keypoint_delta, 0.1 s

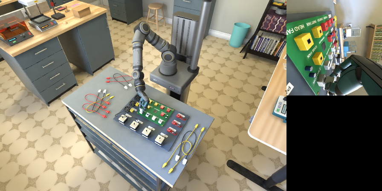R -51 854 676, -34 77 -54, 72 -16 -68, 6, tips 12 26 104, 13 50 106, 5 38 53. Base. Camera 1758, -4 73 68, 100 5 0

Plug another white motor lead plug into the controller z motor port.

R497506501510500493502501501t510528487i506474487 B500500500
